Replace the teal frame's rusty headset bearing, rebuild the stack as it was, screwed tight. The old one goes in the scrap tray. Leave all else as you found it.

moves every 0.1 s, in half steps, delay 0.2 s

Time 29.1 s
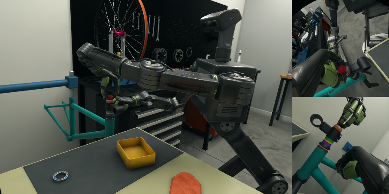C516 R461596495439570462441428463000t514542623i521551626m504550625r488551622l472553609e558602570 L462565471500600500432500427031t515476624i524430626m506431625r490460566l479461560e508528424

Lt500494500i500501500
Lt501495498i499504499m500503499r500500499
Lt502486496i499507498m500507497r500500497l500500498
Lt502479492i498512496m499511495
Lr500500497l501500497
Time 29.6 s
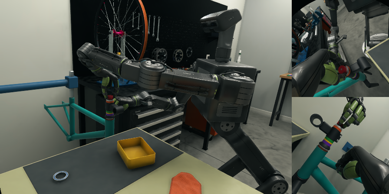C516 R461596495439570462441428463000t514542623i521551626m504550625r488551622l472553609e558602570 L462565471500600500432500427021t515470624i524434626m507434626r490460565l479461559e507528424

Lt502479493i498513497m499512496r500500497
Ri500497499 Lt502480493r500500497l501499498
L502496498500496500500r500500497l500500498
L502498498500472500500i498512496r500500497l500500498e501500454
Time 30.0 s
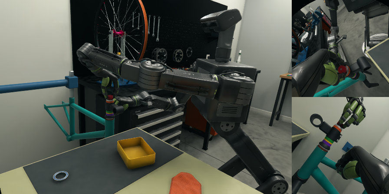C516 R461596495439570462441428463000t514542623i521551626m504550625r488551622l472553609e558602570 L462565471500600500432500427019t515469624i524435626m506435625r490460562l479460556e507528424

L502498498500444502500
Rt501502500 L503498496502422502500r500499497l500499498
L503498496502406500500
L502498498502400500500e529490399
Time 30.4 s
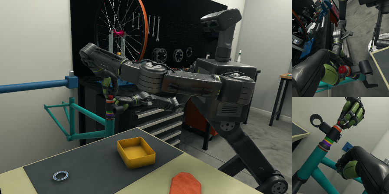C516 R461596494439570462441428463000t514542623i522551626m504550625r488551622l472553609e558602570 L462565471500600499462499407018t515469624i524435625m506436625r490460559l479460554e509529408

L502498498502400500500r500499499l500499498e532464418
L502498498502404500500
L502498500502410500500
L502498500502414502500m500510496r499499499e520442485
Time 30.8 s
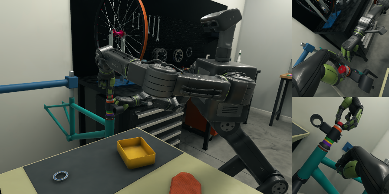C516 R461596494439570462441428463000t515542623i522551626m504550625r488551622l472553609e558602570 L462565471500600499533499406018t515469624i524435625m506436625r490459557l478459551e515523390

L502498500502416502500
L502498498502416500500
L500498500502414500500e498468530
L500500500500404500500e485484548
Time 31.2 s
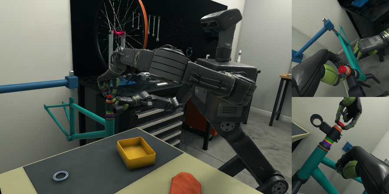C516 R461596494439570462441428463000t515542623i522551626m504550625r488551622l472553609e558602570 L463565471500600500582500443018t515469624i524435625m506436625r490458556l478458551e518512390

L500498500502392500500
L500498500502386500500
L500498498500386500500
L500498498500386500500
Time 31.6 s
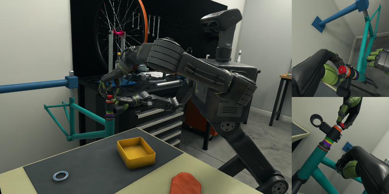C516 R461596494439570462441428463000t515542623i522551626m504550625r488551622l472553609e558602570 L463565472500600500599500515019t515470624i524436625m506437625r490458556l478458551e515507403

L500500498500386500500e488502609
L500498498500386500500t501478492i498509497r500499500e487526605
L500498498500390500500
L502500498502400500500e499530591
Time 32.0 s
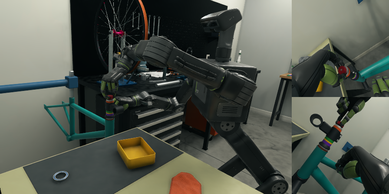C516 R461596495439570462441428463000t515542623i522551626m504550625r488551622l472553609e558602570 L462565472500600500556500583019t513470624i524437625m506437625r490458556l478458551e512509425

L504500499502418500500t504477492m500509496e510506582
L504498499502452500500
hold
L503498496500498498500
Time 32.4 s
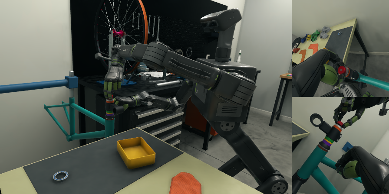C516 R461596495439570462441428463000t515542623i522551626m504550625r488551622l472553609e558602570 L462565472499600499501501600019t512470624i524436625m506436625r490457556l478458551e513512440

hold
hold
Lt503484495i499507498m500507497
Lt501495499i500502499m500502499
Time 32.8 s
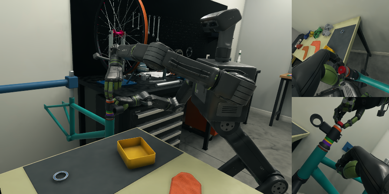C516 R461596495439570462441428463000t515542623i522551626m504550625r488551622l472553609e558602570 L462565472500600499500501600021t513471624i524435625m506435625r490457556l478458551e513512441

Lt500501500i500499500m500499500
Lt500503500i500497500m500497500
L502498498t500504500i500495500m500495500
hold
Lt500502500i500498500
Lt501502500i500499500r500501502l501502504
L502498498500506500500t502502500m500499500r500502506l500501503
